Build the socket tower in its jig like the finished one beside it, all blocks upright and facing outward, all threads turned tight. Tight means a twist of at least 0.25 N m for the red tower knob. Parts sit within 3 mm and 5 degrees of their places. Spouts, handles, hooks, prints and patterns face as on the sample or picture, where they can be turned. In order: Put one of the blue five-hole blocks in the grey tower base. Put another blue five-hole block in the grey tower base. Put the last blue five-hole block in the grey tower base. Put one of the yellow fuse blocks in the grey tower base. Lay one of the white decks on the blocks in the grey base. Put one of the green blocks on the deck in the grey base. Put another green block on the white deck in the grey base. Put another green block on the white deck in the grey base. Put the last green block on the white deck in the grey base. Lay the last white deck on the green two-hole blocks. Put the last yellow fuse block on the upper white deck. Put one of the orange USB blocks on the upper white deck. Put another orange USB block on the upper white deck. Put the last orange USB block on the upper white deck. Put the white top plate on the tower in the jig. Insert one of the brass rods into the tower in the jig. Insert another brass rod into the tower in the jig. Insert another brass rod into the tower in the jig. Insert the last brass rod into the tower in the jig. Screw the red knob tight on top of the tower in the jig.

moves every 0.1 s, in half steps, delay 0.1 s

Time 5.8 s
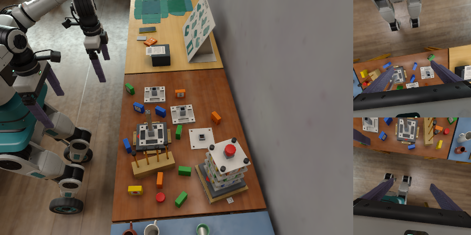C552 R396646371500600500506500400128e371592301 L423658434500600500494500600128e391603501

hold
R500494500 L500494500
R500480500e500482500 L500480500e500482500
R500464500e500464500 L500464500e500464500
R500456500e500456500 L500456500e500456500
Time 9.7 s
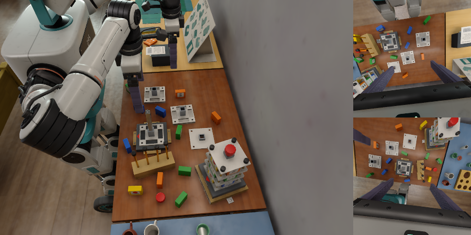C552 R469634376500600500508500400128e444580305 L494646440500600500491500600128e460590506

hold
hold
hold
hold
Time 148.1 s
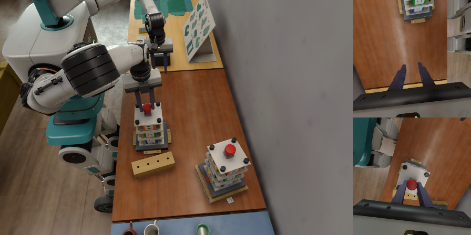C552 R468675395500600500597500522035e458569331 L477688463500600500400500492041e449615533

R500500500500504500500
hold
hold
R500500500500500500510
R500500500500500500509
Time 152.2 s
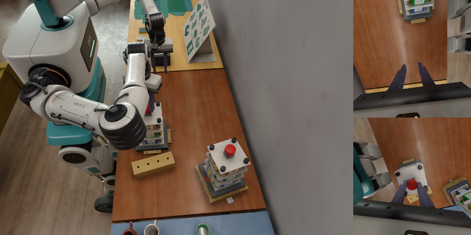C552 R467675395500600500592500461035e469600321 L477688463500600500400500492041e449616533

R500500500500606500500
R500500500500608500500e496482504
R500500500500610500500
R500500500500610500500
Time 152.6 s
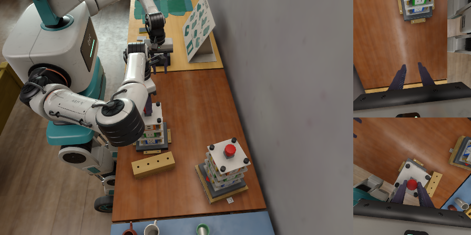C552 R467675395500600500537500407035e468597321 L477688463500600500400500492041e449616533

R500500500500608500500
R500500500498608500500e497482506
R500500500498610500500
R500500500498610500500
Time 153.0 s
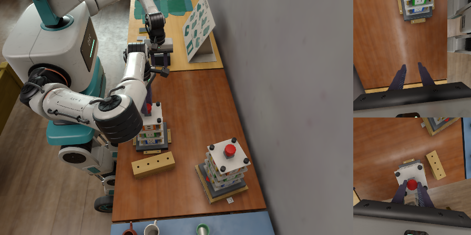C552 R467675395500600500447500415035e467593321 L477688463500600500400500492041e449616533

R500500500498608500500e497482508
R500500500498608500500
R500500500500610500500e493478507
R500500500500610500500
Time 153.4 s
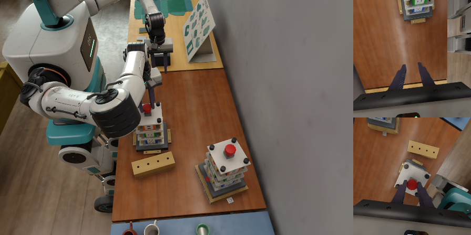C552 R467675395500600500404500472035e466590322 L477688463500600500400500492041e449616533

R500500500500608500500
R500502500500608500500
R500502500500610500500e493478509
R500502500500610500500
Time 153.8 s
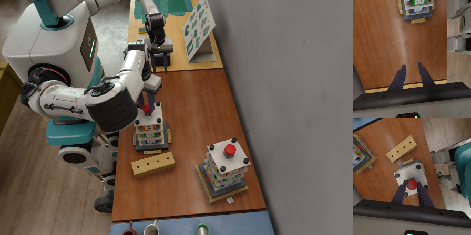C552 R467675395500600500414500552035e465587323 L477688463500600500400500492041e449616533

R500502500498608500500
R500502500498608500500
R500502500500610500500e491474511
R500502500498610498500
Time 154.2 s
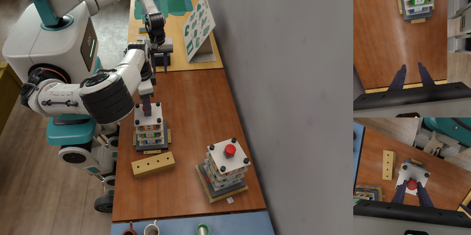C552 R468675395499600500481500598035e464582325 L477688463500600500400500492041e449616533

R500502500498608500500
R500502500500608500500
R500502500498608500500e489472517
R500502500498610500500
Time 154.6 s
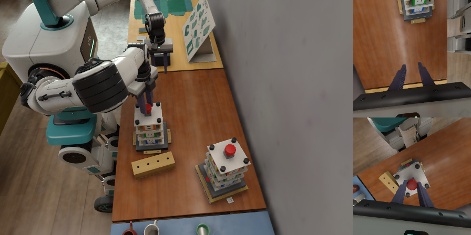C552 R468675395500600500559500581035e461577327 L477688463500600500400500492041e449615533

R500502500498610500500
R500502500500600500500
R500502500500562500500
R500502500500522500500
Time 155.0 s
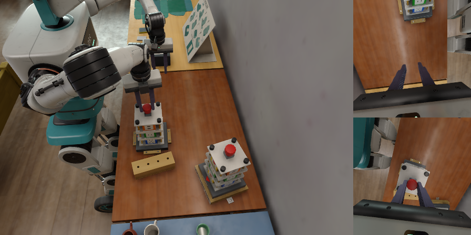C552 R468675395500600500598500518035e458571330 L477688463500600500400500492041e449616533

hold
hold
R500502500500500500510
R500502500500500500509
hold
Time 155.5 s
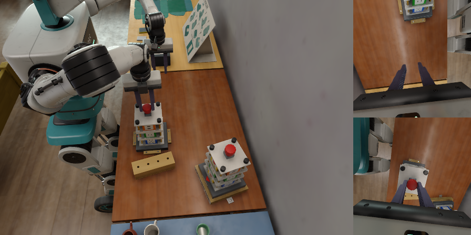C552 R468675395500600500599500512035e458570331 L477688463500600500400500492041e449616533

R500502500500490500500
R500502500500452500500
R500502500500414500500e511520491
R500502500500396500500
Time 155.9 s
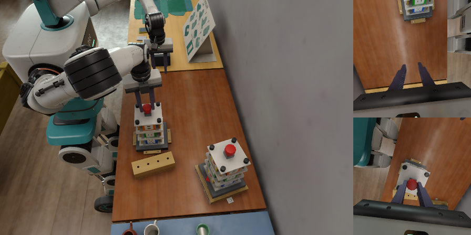C552 R468675395500600500594500535040e459571330 L477688463500600500400500492041e449616533

R500500500500392500500
R500498500500394500500
R502500500500394500500
R500500500500394500500e509522489
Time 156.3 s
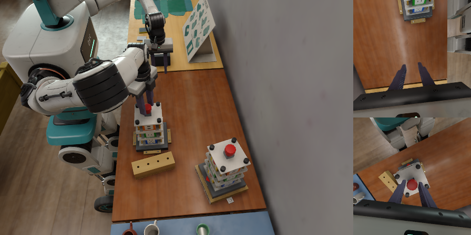C552 R467675395500600500539500592044e461577327 L477688463500600500400500492041e449616533

R500500500500394500500
R500500500500394502500
R502500500500396502500e509522493
R502500500500396500500
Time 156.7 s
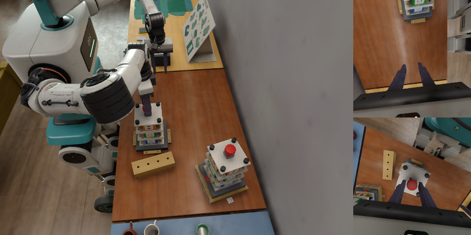C552 R468675395499600499460500592044e464582325 L477688463500600500400500492041e449616533

R498500500500394500500e506518495
R498500502502394500500
R500500500500394500500e504516494
R500500500500394500500
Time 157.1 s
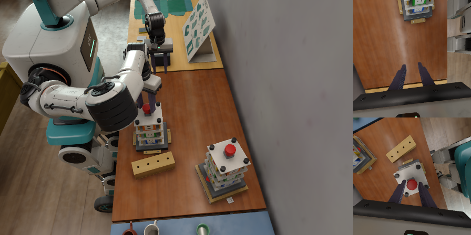C552 R468675395500600500406500535044e465587323 L477688463500600500400500492041e449616533

R500500500500394502500
R500500500500394502500e504514496
R502500500500394500500
R500500500500396500500
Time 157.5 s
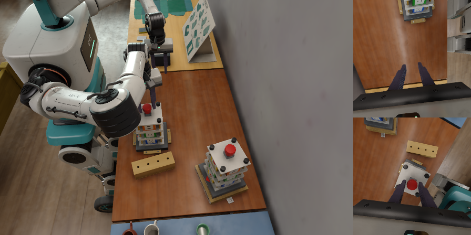C552 R468675395500600499410500457044e466590322 L477688463500600500400500492041e449616533

R500502500500396500500e504514496
R500502500500394500500
R500500500500394502500
R500500500500394502500e502510496
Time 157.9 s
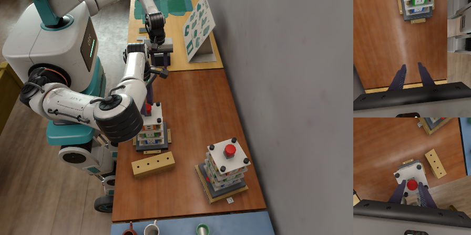C552 R468675395500600500469500405044e467594322 L477688463500600500400500492041e449615533

R500500500500394500500
R500500500500394500500
R500500500500402500487
R500500500500440500500
